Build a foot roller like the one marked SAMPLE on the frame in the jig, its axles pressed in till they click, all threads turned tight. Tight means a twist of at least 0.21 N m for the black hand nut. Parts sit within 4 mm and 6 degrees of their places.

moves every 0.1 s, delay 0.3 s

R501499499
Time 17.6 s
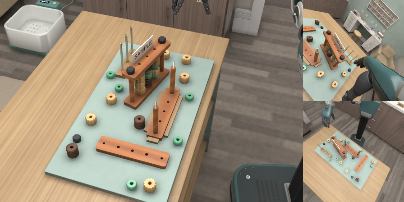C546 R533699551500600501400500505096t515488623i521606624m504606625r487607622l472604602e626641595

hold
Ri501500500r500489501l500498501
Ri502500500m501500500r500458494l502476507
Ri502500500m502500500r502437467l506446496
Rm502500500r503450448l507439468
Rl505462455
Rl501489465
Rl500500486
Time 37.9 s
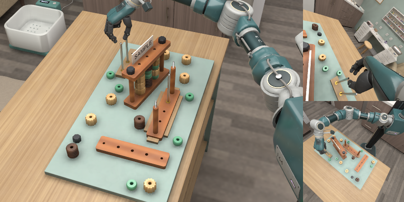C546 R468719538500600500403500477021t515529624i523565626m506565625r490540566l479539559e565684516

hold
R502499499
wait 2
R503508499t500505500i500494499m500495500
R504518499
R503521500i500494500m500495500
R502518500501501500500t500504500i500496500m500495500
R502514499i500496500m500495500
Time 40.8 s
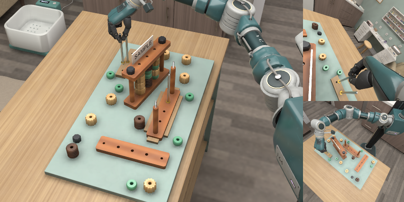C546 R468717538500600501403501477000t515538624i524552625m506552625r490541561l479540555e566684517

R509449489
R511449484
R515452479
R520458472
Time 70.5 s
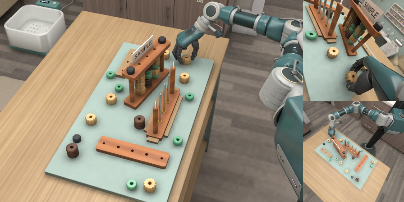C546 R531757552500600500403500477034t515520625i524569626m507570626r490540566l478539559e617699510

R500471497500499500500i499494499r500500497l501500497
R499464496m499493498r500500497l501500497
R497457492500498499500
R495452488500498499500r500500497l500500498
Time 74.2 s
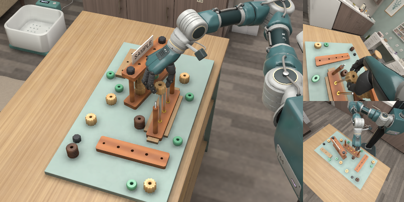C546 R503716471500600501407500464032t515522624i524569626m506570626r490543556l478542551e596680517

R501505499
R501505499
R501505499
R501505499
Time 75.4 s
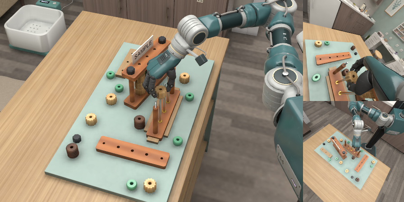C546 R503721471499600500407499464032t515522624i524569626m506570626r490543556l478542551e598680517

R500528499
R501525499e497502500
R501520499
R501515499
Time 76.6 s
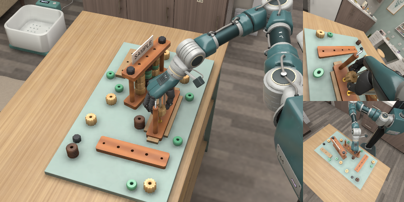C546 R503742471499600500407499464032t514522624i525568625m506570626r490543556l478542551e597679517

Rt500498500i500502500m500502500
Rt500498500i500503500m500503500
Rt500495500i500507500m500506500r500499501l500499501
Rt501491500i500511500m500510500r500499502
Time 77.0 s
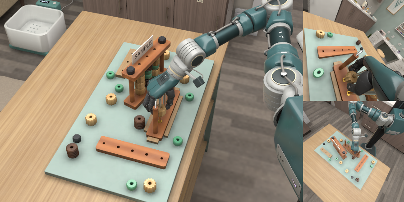C546 R503742471499600500407499464036t514520625i525570626m506571626r490543556l478542551e597679517

Rt501492500i499511500m500510500r500498506l500499504
Rr500499504l500499503
Rm500503499l501499506
Rr500498503
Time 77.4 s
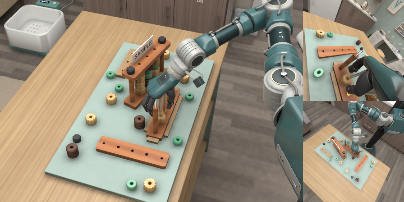C546 R503742471499600500407499464051t514513625i525579626m506579626r490542557l478541552e597679517

R501497499r500498503l501499504
R501488499r500499503l500500502
R501476499
R501464501500502500500r500500502
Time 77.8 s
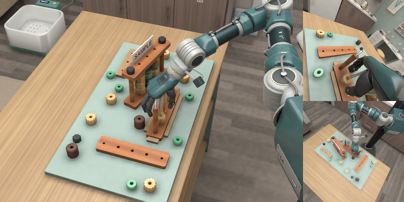C546 R503742471499600500407499464059t514510625i524584626m506584625r491540562l479539558e597679517

R503456505500503500500r500501501e509502498
R506453511500504500500r500501501e513505498
R509454519500504500500
R513460529500504500500
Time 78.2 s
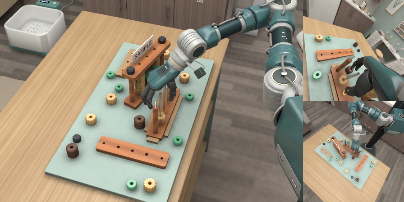C546 R503731471499600500406499466059t514510625i524584626m506584625r491539565l478539559e599678517

R517468536500504499500
R520477542500504499500
R521486545500504500500e527507491
R522494547500504500500
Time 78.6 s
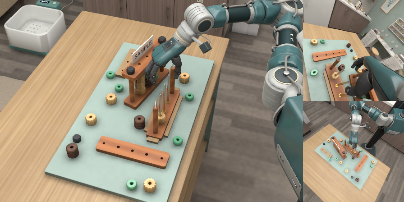C546 R508713481499600500404499471059t514510625i524584626m506584625r491540566l479539559e606680515

R522501547501504500500
R521509546501504499500
R520516544500504499500
R517526539500504500500
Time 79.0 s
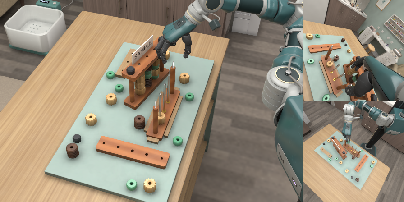C546 R517709500499600500403499477059t514510625i524584626m506584625r491540566l479539559e617682512

R515535533501504500500
R511543525501504500500
R508547518501504500500e508514495
R505546510500504500500e504514497
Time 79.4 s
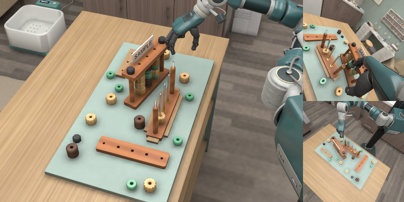C546 R525717518499600499402499482059t514510625i524584626m506584625r491540566l479539559e625684508

R503542505500504500500e502512498
R501534502e500510499
R500527500501502500500e498509500
R499515499e500504500
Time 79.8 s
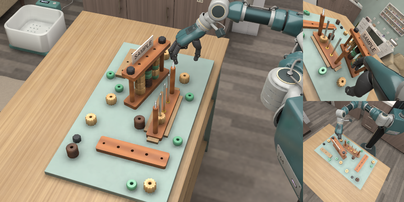C546 R528736525499600499401499488059t514510625i524584626m506584625r491540566l479539559e629689505

hold
hold
R500499499
hold
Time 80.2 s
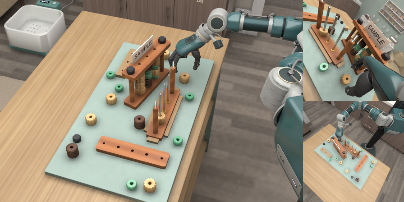C546 R528746525499600500401499490059t514510625i524584626m506584625r491540566l479539559e629692505

hold
R499509499t501501500i500498500m500497501
R499519499t501504500i500496500m500495501
R499522500m500495500
R499519500t500504500i500495500m500494500
R499515499t500504500i500495500m500494500
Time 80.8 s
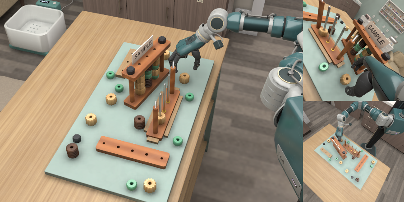C546 R528747525499600500401499490059t515510625i524584626m506584625r491540566l479539559e629692505

R499512498501500499500t500504500i500495500m500495500
R500507498t500504500i500494500m500494500
Rt500504500i500494500m500494500
Rt500505500i500494500m500494500
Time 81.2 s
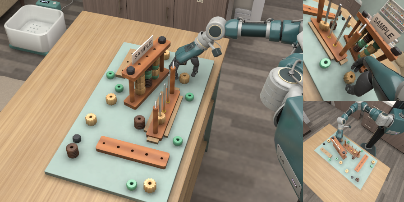C546 R528755526499600500401499490047t515514625i524578626m506576626r491540566l479539559e629694505

Rt500505500i500494500m500494500
Rt500501500i500494500m500499500
R499498499t500504499i500498499m500498499
R499490499t500509498i499497499m500496498r499500499l500500499
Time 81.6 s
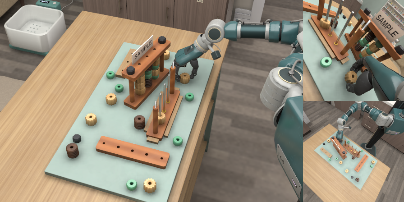C546 R528757525500600500401500490036t515519625i524571626m506569626r491540566l479539559e628694506

R499481499500499500500t501511498r500500497l501500497
R500471498500498500500i499496499r500500497e500498500
R499463497500497500500r500500497
R498455495500497500500r500500497l500500498
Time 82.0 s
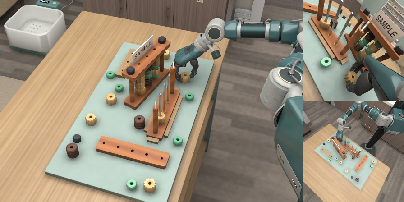C546 R528756525500600500401500490033t515520625i524569626m506568626r490540565l478539559e628693506

R496450492500496500500l500500498
R494448488500495500500t500510498i500495499m500495498r500500497l500501498
R492448484500495500500t500511498m500494498r500500497l501501498
R489451477500496500500t501512498i499494499l500501498e487491508
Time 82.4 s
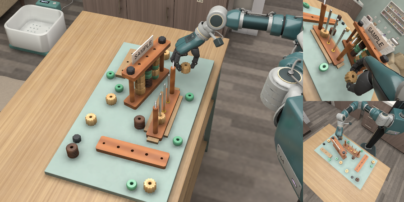C546 R528741525500600500401500486033t515520624i524569626m506568626r490540562l479539556e629691505

R486456469499496500500r500501498l500501498e485493509
R482466460499495500500
R479477454500495500500l500501498
R477491449500495499500r499501499
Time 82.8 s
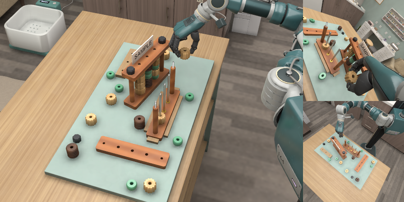C546 R525720519500600501402500480032t515521624i524569626m506568625r491540558l479541553e626686507

R476500448500495499500
R476504448500495500500e471497511
R477505449500496501500r500502499e468498510
R478505452499496501500e466498509
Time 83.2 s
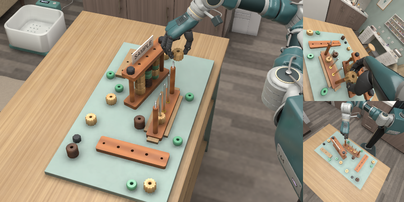C546 R517709501500600501404500474032t515521624i524569626m506568625r490541557l478542551e618682511

R481507457499496500500e467499508
R486511468500497500500
R492514478500497500500
R497510489
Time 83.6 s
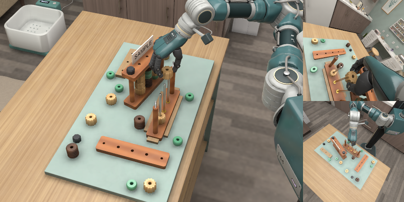C546 R507711481500600501405500467032t515521624i524569626m506568625r490543556l478542551e605680516

hold
hold
R501500499
hold
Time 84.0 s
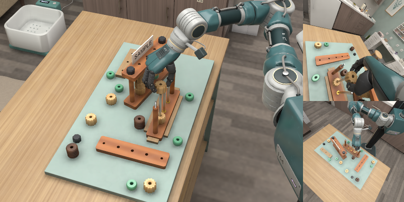C546 R503716471500600501407501464032t515521624i524569626m506568625r490543556l478542551e596680517

hold
hold
R501501499500500501500
R501504499
R501505498
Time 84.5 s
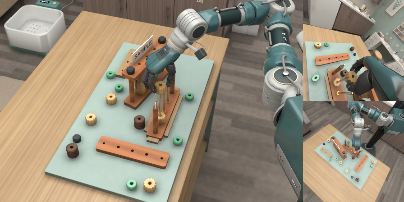C546 R503716471500600501407500464032t515521624i524569626m506568625r490543556l478542551e597680517

R500505498
R500505499
R501505499
R501505499
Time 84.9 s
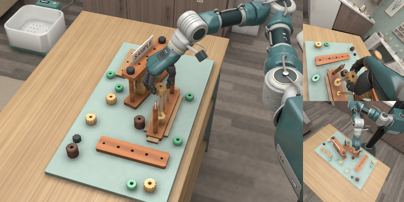C546 R503718471499600501407500464032t515521624i524569626m506568625r490543556l478542551e597680517

R501505499
hold
hold
hold
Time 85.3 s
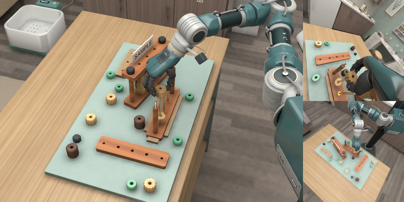C546 R503720471499600501407500464032t515521624i524569626m506568625r490543556l478542551e598680517

R500512499
R500525499
R500533499
R501532499
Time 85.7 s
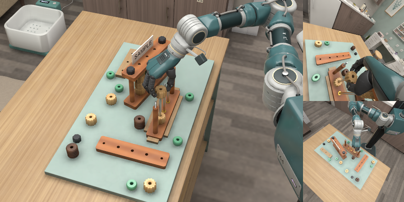C546 R503721471499600501407499464032t515521624i524569626m506568625r490543556l478542551e598679517

R501528499e499502500
R501524499
R500519499
R501515499
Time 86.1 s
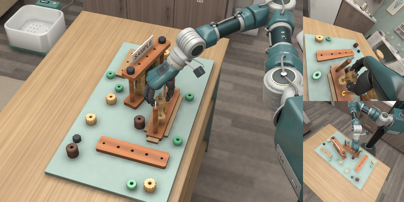C546 R503734471500600501407500463032t515521624i524569626m506568625r490543556l478542551e598678517

R500508499
R501503499
hold
hold
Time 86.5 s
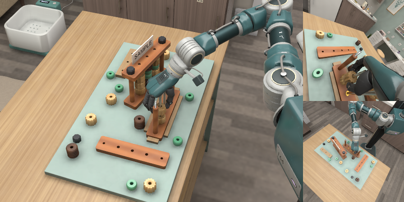C546 R503741471499600500407500463032t515521624i524569626m506568625r490543556l478542551e597679517

Rt500506499i500497499m500497499
Rt500499500i500499500m500499500
Ri500501500m500501500
Rt500499500i500502500m500502500
R500500499t500498500i500503500m500503500
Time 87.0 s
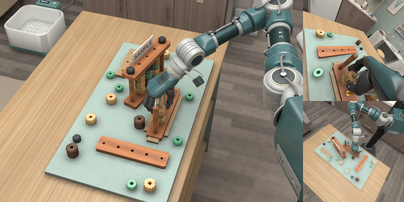C546 R503742471499600501407499463033t515520624i524569626m506568625r490543556l478542551e597678517

Rt500497500i500503500m500503500
Rt500495500i500507500m500507500r500498504l500499503
Rt500498500
Rr500498507l501498506
Rt500501500i500501500l500499503
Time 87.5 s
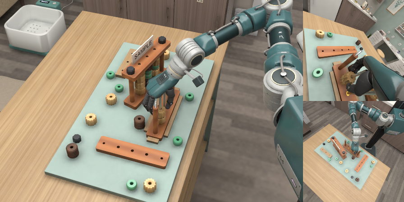C546 R503742471499600501407499463039t515517624i524572626m506571626r490543556l478542551e597679517

R501497498r500500504
R501492498r500500502l500500502
R500489499r500500502
R500488499
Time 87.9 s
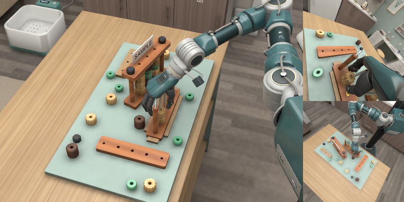C546 R503742471499600501407500463047t515515624i524578626m506577626r490541563l479540556e597679517

R501490499r500500501l500500502
R501494499
hold
Rl501499501
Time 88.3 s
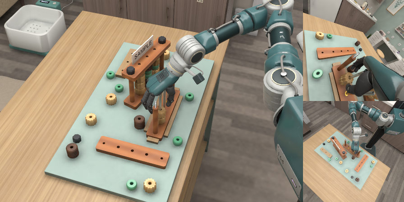C546 R503738471499600501407500464046t515516624i524578626m506577626r490541565l478540558e598678517

hold
R500493499t500495500i500505500m500506500
R500481500500501500500t500494500i500506500m500507500
R500467504
R501457508500502500500e506503499
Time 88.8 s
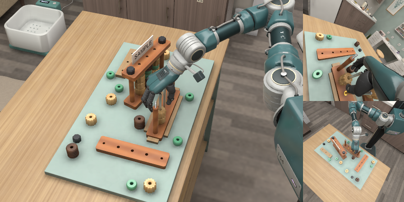C546 R503737471499600501407500463046t515516624i524578626m506577626r490541566l479539560e598678517

R502453516e507506499
R503454525500501500500
R504459535500501500500
R504465542500502500500
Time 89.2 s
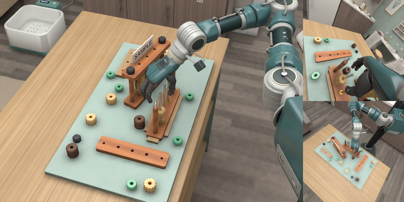C546 R503725473499600501406499465058t515510624i524583626m506584626r490541566l479539560e600679517

R504473548500502500500
R505481551
R505488553500502500500e504503499
R505492554e501505500
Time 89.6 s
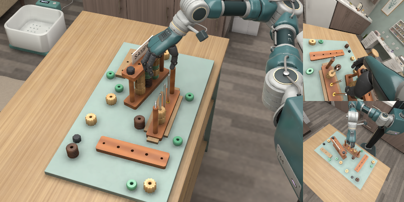C546 R504708487499600500406499467058t515510624i524584626m506584626r490541566l479539560e603680516

R504496555501502499500e497504501
R504499555501502499500
R505504554501502500500
R505508554
